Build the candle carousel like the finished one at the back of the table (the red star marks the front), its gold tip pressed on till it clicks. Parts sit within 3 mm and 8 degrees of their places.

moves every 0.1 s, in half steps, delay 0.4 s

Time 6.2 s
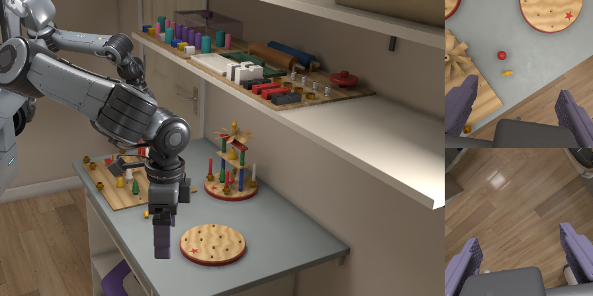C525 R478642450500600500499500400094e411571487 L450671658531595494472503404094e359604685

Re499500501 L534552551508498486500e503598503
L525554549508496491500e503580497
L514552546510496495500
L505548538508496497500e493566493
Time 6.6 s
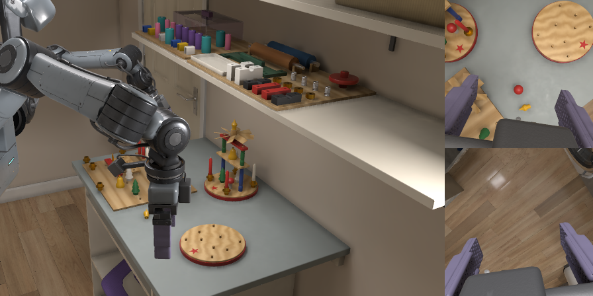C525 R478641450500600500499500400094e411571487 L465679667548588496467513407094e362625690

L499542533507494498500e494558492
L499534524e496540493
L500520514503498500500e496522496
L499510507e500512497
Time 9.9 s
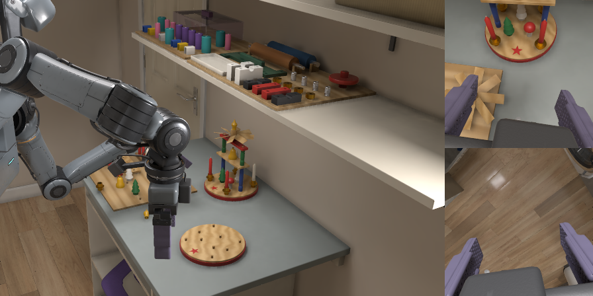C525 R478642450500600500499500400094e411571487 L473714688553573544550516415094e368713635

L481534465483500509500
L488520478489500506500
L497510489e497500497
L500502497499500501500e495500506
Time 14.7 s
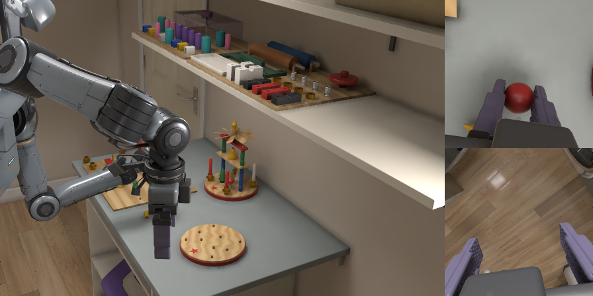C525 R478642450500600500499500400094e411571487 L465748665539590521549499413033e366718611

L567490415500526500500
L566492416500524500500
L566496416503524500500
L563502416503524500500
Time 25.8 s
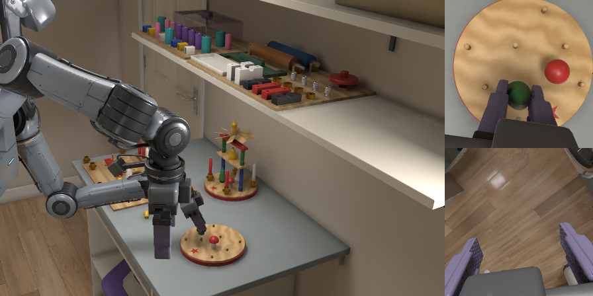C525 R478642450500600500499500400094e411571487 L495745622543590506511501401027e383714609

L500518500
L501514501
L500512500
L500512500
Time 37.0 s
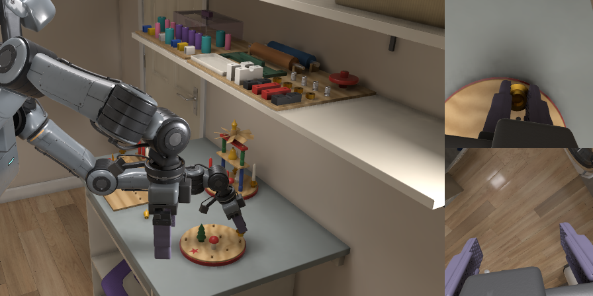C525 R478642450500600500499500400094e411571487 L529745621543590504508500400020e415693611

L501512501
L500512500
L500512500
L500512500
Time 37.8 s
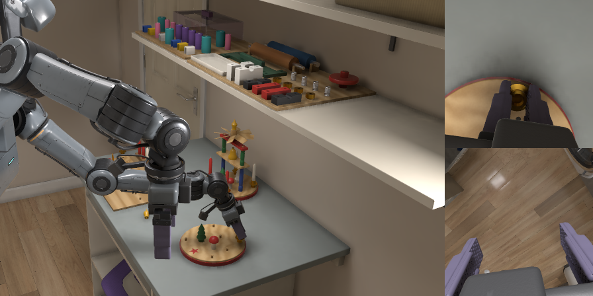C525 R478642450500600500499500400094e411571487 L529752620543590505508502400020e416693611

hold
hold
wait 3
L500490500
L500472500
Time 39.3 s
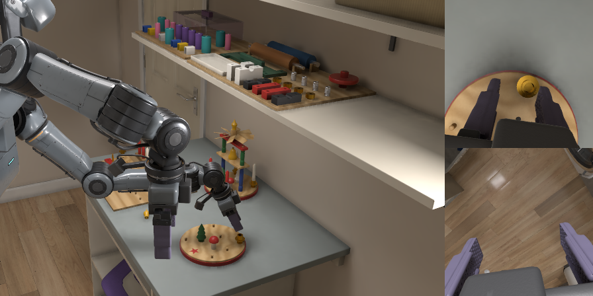C525 R478642450500600500499500400094e411571487 L526744624543590505509502400044e410698613

L426496576497476500500
L426494576497476500500
L426494576499476499500
L426496576499476499500
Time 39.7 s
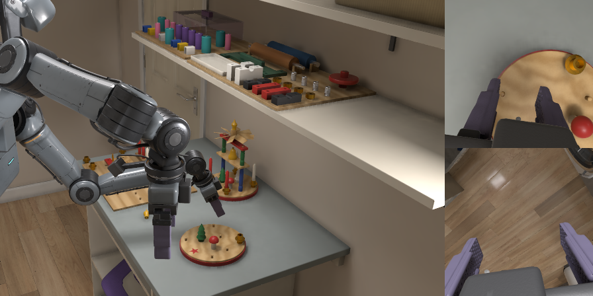C525 R478642450500600500499500400094e410571487 L508739642542590511522502402044e397707617

L426496576497476500500
L426496576497476500500
L426496576499476499500
L424496574500476500500
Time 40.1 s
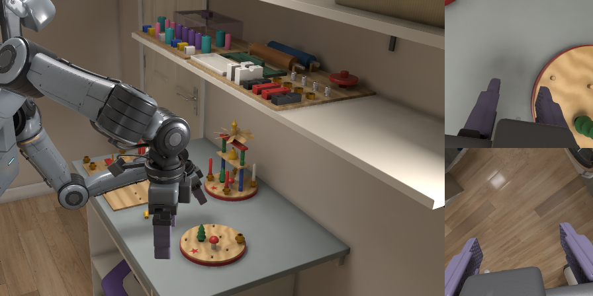C525 R478642450500600500499500400094e410571487 L491738659540590517539500408044e387712619

L424494574500476500500
L424494577500476500500
L424496577500474500500
L426494576500474500500
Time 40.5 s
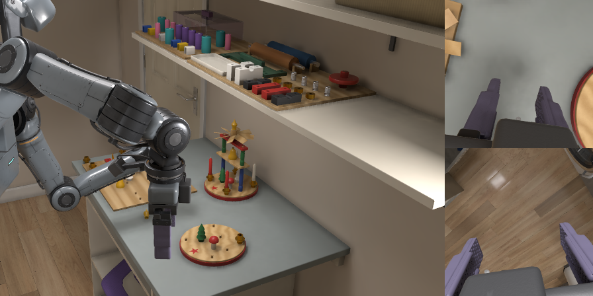C525 R478642450500600500499500400094e410571487 L474737676537590522555497417044e379715620

L426494576500476500500
L424494577500476500500
L423496576500476500500
L423498576500476500500
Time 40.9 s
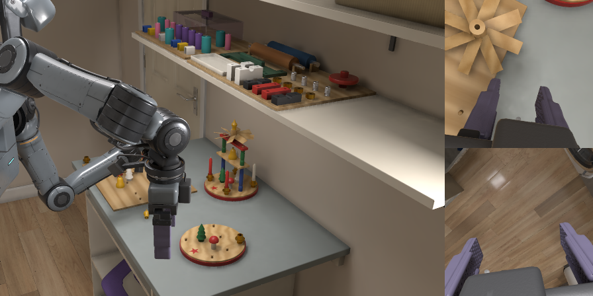C525 R478642450500600500499500400094e410571487 L457736693533590528570497429044e373716622

L423502576500478500500
L424504574501482501500
L428508570503486503500
L435514563503490506500
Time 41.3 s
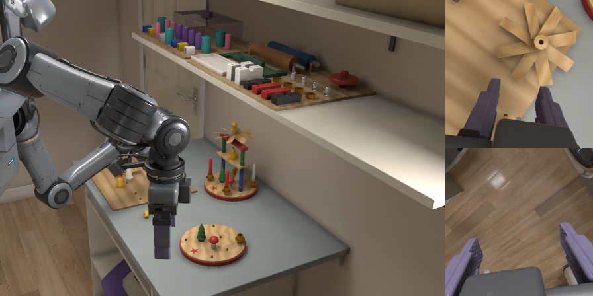C525 R478642450500600500499500400094e411571487 L442735708528590533581496441044e370715626

L448516550
L464516535503498503500
L481512520
hold
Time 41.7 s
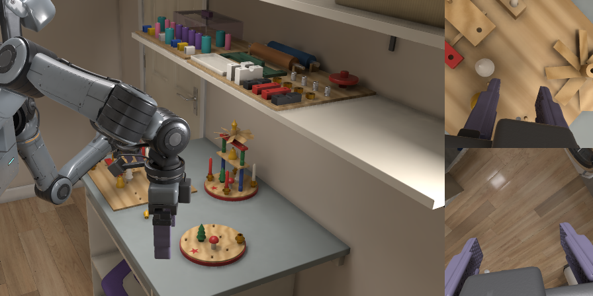C525 R478642450500600500499500400094e411571487 L423736726522590538589497455044e369714630

L499502501
hold
hold
L501514501
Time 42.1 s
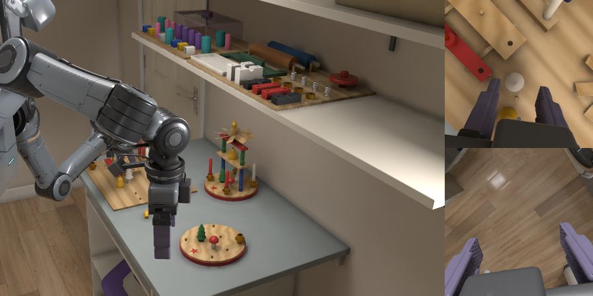C525 R478642450500600500499500400094e411571487 L414739734519590539590500457044e368714633

L504530504
L503544506
L503552508
L503550506
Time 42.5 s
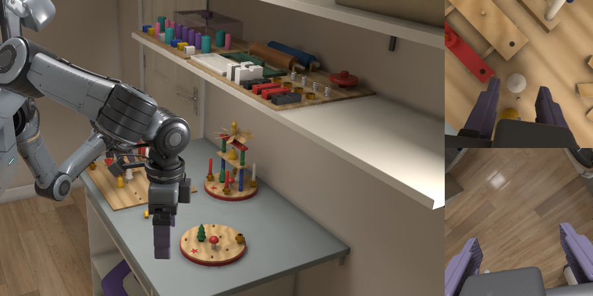C525 R478642450500600500499500400094e411571487 L414739734519590539590500457044e368714633

L503540506
L502530504
L502520504
L501510501
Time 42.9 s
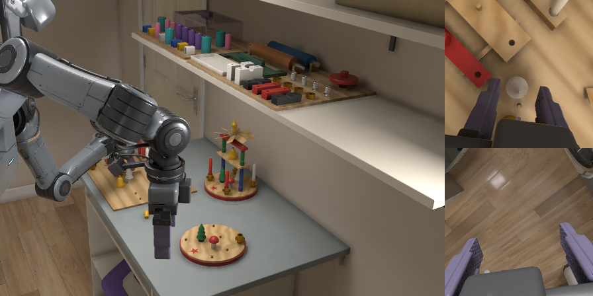C525 R478642450500600500499500400094e411571487 L415748736519590539590500457044e369714632

hold
L500500500
L500500500500500500479
hold
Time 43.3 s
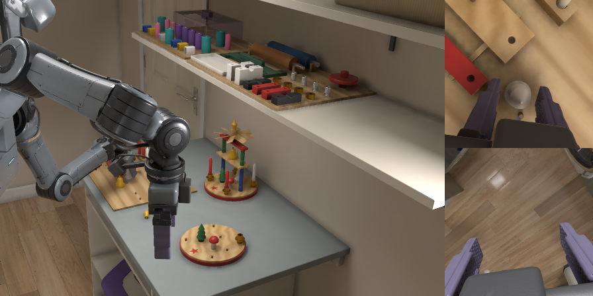C525 R478642450500600500499500400094e411571487 L415756737519590539590500457044e369714632

hold
hold
hold
hold
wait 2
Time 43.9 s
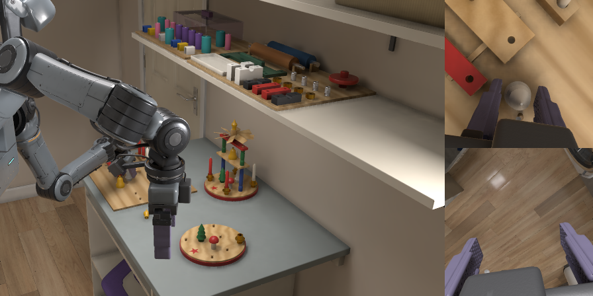C525 R478642450500600500499500400094e411571487 L415756737519590539590500457033e369714632

L500482500
L501464499
L510456490
L521456475499502499500
L541464454497506497500
L559474435497510497500
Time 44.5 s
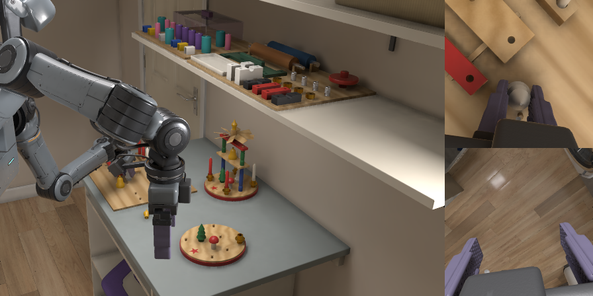C525 R478642450500600500499500400094e411571487 L415754737519590540590500457027e369714632

L567484423499514499500
L569490422499518499500
L570494420500522500500
L573494420500526500500
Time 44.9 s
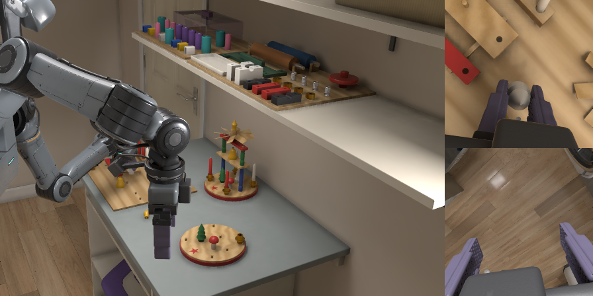C525 R478642450500600500499500400094e411571487 L420745731521590538590499455027e369714631

L570496420500526500500
L571496422500526500500
L571498419500526500500
L571498422500524500500
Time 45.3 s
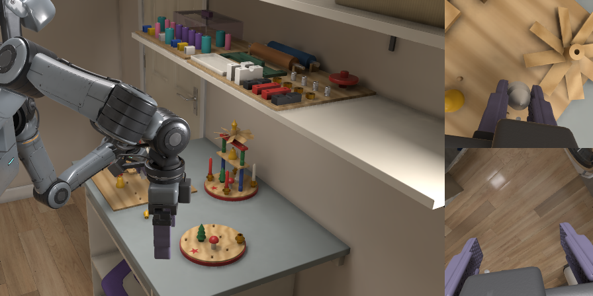C525 R478642450500600500499500400094e411571487 L434742716525590535584498446027e369716625

L570498420500524500500
L570496420501526501500
L571496419501526501500
L570498420500526500500
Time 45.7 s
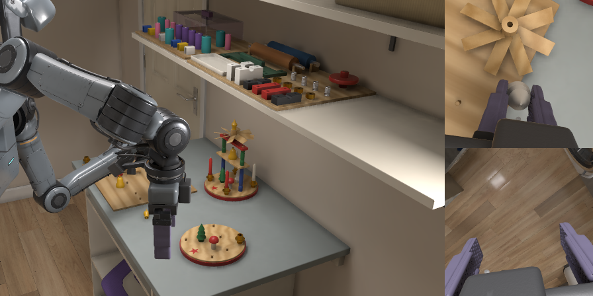C525 R478642450500600500499500400094e411571487 L452741696532590529570499428027e370717620

L570498420500526500500
L570498420500524500500
L570496420501524499500
L570498420503526500500
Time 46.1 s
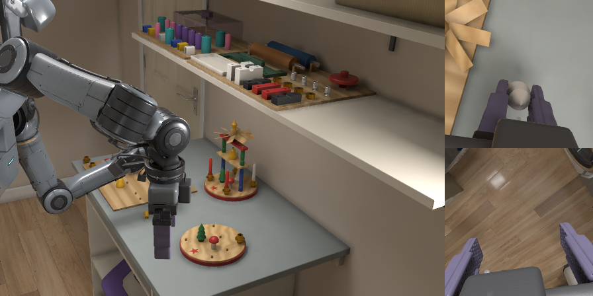C525 R478642450500600500499500400094e411571487 L465741680536590525557500418027e374716619

L569500419501526501500
L569500422500524500500
L569504419500520500500
L567510420500518500500
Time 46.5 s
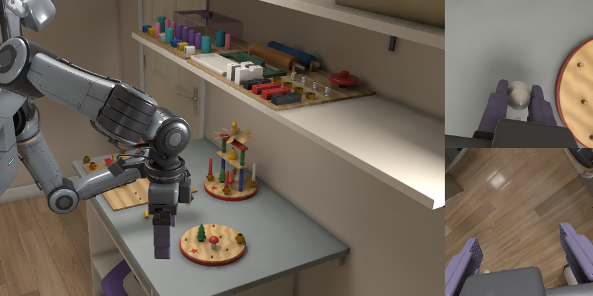C525 R478642450500600500499500400094e411571487 L481740663539590518540501408027e380715617

L562514429499512499500
L552516439497508497500
L537516455
L525514471497502500500
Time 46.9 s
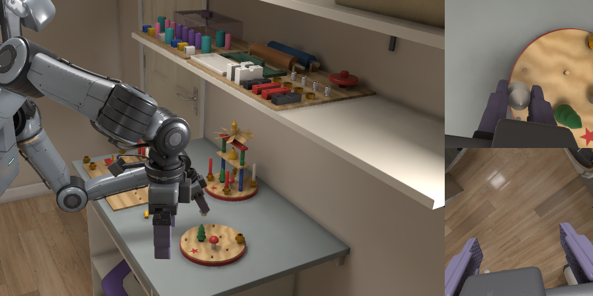C525 R478642450500600500499500400094e411571487 L499741642542590511521502402027e390711615

L512508487
hold
hold
hold
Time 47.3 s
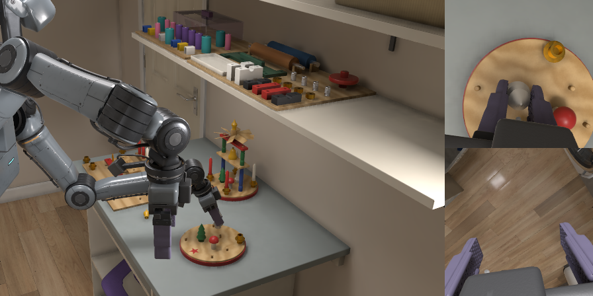C525 R478642450500600500499500400094e411571487 L510744629543590507514501401027e397707612

L499512501
L499524501
L497524500501500499500
L500516500
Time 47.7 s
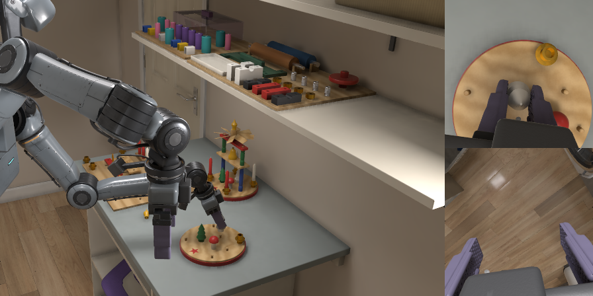C525 R478642450500600500499500400094e411571487 L512745627543590506514500401027e399707611

L500514500
L500512500
L500512500
L500512500
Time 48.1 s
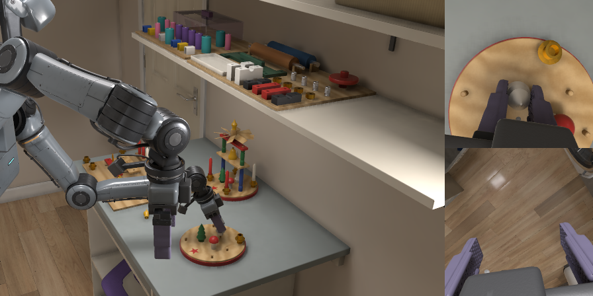C525 R478642450500600500499500400094e411571487 L511749627543590506513500401027e398707611

hold
hold
hold
L500502500500502500513
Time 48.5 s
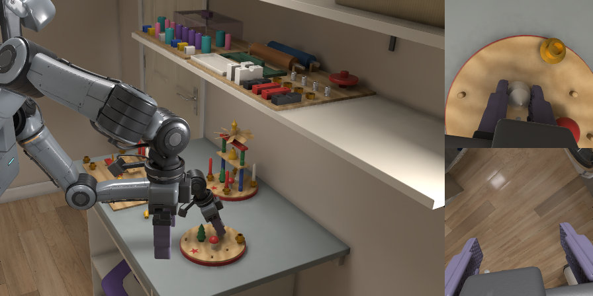C525 R478642450500600500499500400094e411571487 L512752627544590506514500401027e398707611

hold
hold
hold
hold
hold
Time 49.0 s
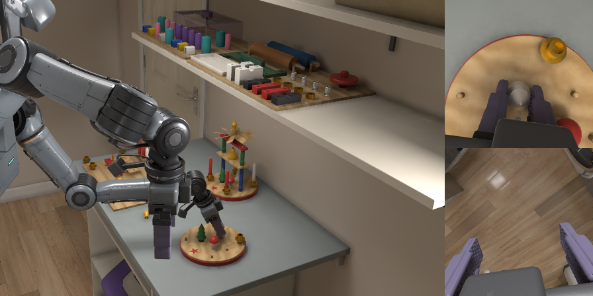C525 R478642450500600500499500400094e411571487 L512753627544590506513500401027e398707611

L500488500
L500468500
L500446500
L501430501
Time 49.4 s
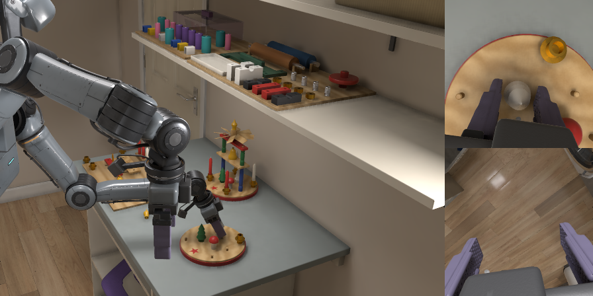C525 R478642450500600500499500400094e411571487 L512753627544590506513500401040e398707611

L490432510501498501497
L472448526
L452468545501496501500
L434482564501492501500
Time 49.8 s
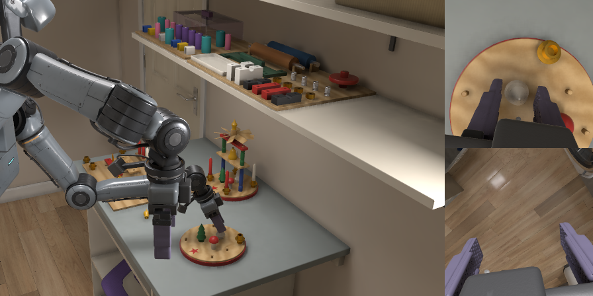C525 R478642450500600500499500400094e411571487 L511746627544590506513500401040e398707611

L426490576503488503500
L420496579501484501500
L421500577499480501500
L420506576497476503500
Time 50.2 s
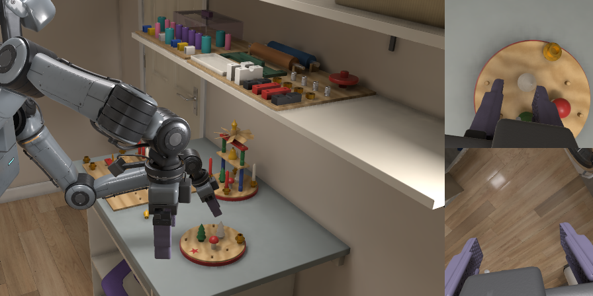C525 R478642450500600500499500400094e411571487 L506734633543590508515501401037e396708613

L421506577497474503500
L420506579497474503500
L421506577497474503500
L421506577497472503500
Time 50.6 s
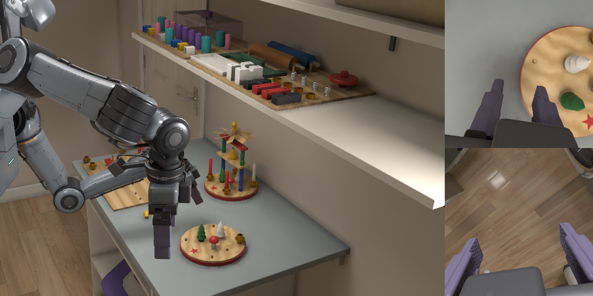C525 R478642450500600500499500400094e410571487 L488733650541590513526502404037e384713615

L421506577497472503500
L419506577499474504500
L419506577499474504500
L420504576499472501500
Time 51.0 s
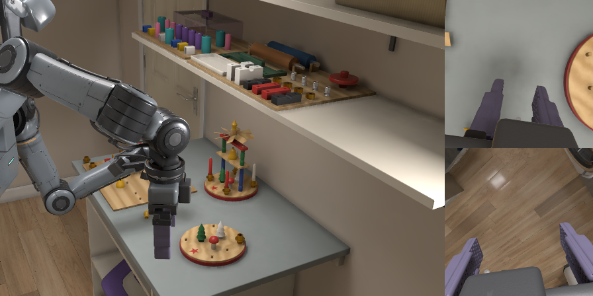C525 R478642450500600500499500400094e410571487 L470734667536591518545500411037e376716617

L420506576499472501500
L420506576497474503500
L420504579497474503500
L421504577499472501500
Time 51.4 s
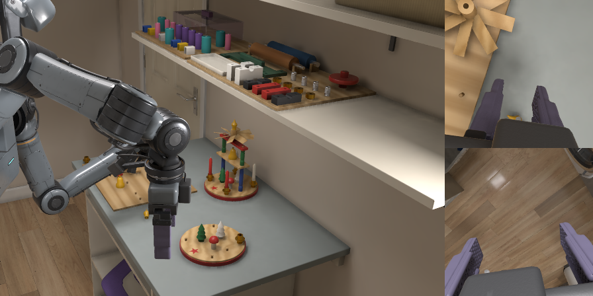C525 R478642450500600500499500400094e411571487 L454735682530592523560500420037e369717619

L420506576499472501500
L419506574497474503500
L419504577497474503500
L420504576497472500500
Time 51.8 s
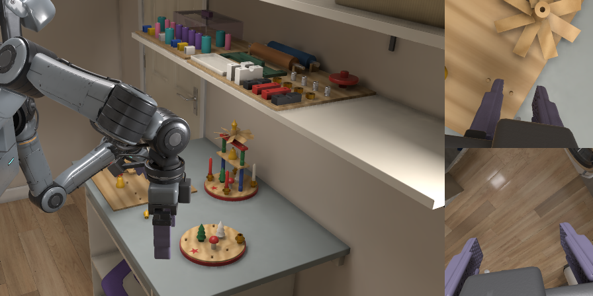C525 R478642450500600500499500400094e410571487 L436737699524593527576499434037e366717622

L420504576497472500500
L420506576497474500500
L420506576497474500500
L420508573497476500500
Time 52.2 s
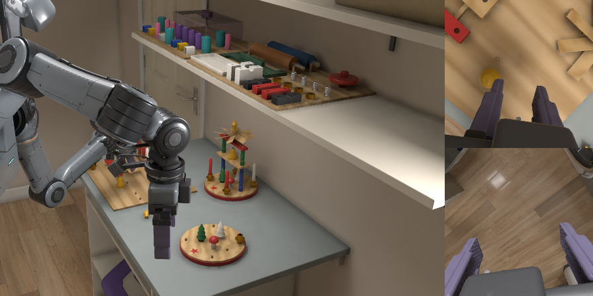C525 R478642450500600500499500400094e410571487 L416738718516594529589499454037e365716628

L421510574499480501500
L421512574500482503500
L424516571500486503500
L431520564500492503500
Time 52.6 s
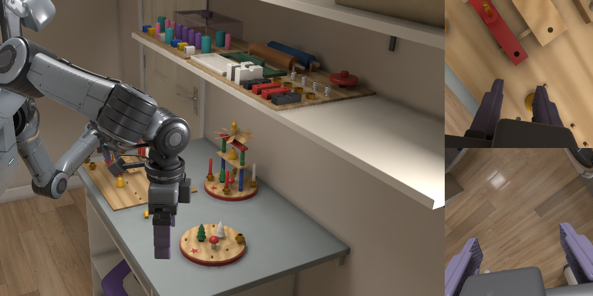C525 R478642450500600500499500400094e411571487 L398739735511595529596497473037e365713637

L446520551500496503500
L463518534
L479514519
L493508507501500501500
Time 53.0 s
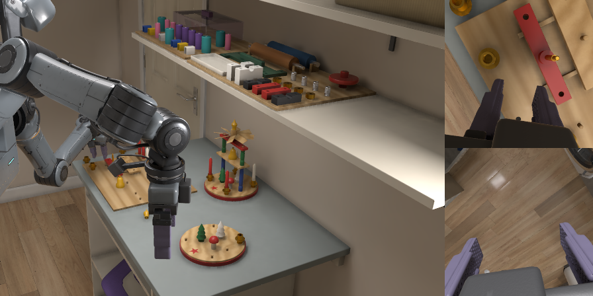C525 R478642450500600500499500400094e410571487 L381742752506596529599498487037e363708648

hold
hold
hold
L500514500
